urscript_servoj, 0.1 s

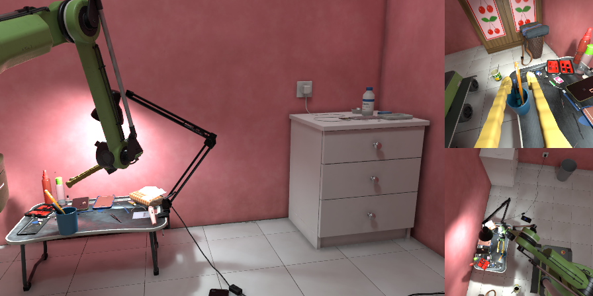R joints -62 72 160 59 112 79, 157 654 437, -88 4 -47, 6 100 -3, 32. Torso joints 18. Camera 491 -724 859, 18 96 -23, 98 -18 -2
servoj([-1.0810, 1.2642, 2.8003, 1.0264, 1.9609, 1.3733])
rq_move(170)
set_torso([0.018])

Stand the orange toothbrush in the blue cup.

servoj([-1.0756, 1.1850, 2.7919, 1.0283, 1.9652, 1.3717])
